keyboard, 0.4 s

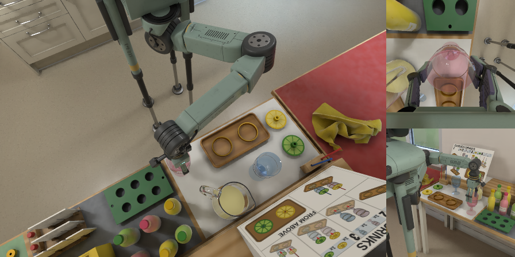R -60 774 187, 0 100 0, -50 0 87, 81. Base. Camera 905, -1 93 37, 100 1 0

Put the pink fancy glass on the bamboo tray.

> r28 x9
